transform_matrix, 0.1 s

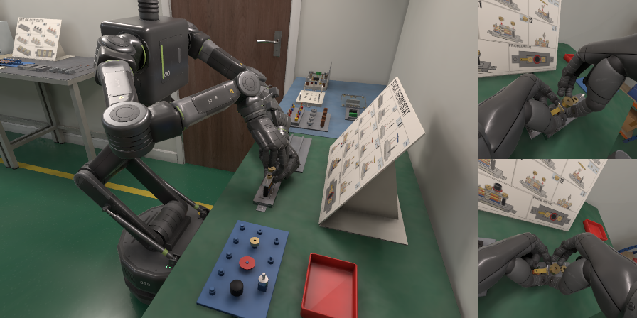R 510 -269 67, 0 0 -100, 86 -51 0, 24, tips 15 28 124, 24 66 125, 6 66 126, -10 40 66, -21 39 59. L 513 -267 34, -32 -82 -47, -93 36 0, 6, tips 15 -32 124, 16 -61 125, 7 -44 65, -10 -42 57, -21 -41 52. Base. Camera 628 -962 491, -25 83 -50, 95 30 1
right matrix: 0.515 0.857 -0.001 0.510 0.857 -0.515 -0.001 -0.269 -0.001 -0.001 -1.000 0.067; gripper: 0.024; thumb: 0.015 0.028 0.124; index: 0.024 0.066 0.125; middle: 0.006 0.066 0.126; ring: -0.010 0.040 0.066; little: -0.021 0.039 0.059
left matrix: -0.171 -0.934 -0.315 0.513 -0.437 0.359 -0.825 -0.267 0.883 -0.003 -0.469 0.034; gripper: 0.006; thumb: 0.015 -0.032 0.124; index: 0.016 -0.061 0.125; middle: 0.007 -0.044 0.065; ring: -0.010 -0.042 0.057; little: -0.021 -0.041 0.052
base: 0.000 0.000 0.000

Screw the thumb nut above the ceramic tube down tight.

right matrix: 0.434 0.901 -0.002 0.511 0.901 -0.434 0.000 -0.270 -0.001 -0.002 -1.000 0.068; thumb: 0.015 0.027 0.124; index: 0.023 0.067 0.125
left matrix: -0.172 -0.933 -0.317 0.514 -0.438 0.361 -0.824 -0.267 0.883 -0.003 -0.470 0.034; gripper: 0.000; thumb: 0.015 -0.040 0.123; index: 0.016 -0.056 0.124; ring: -0.010 -0.043 0.057
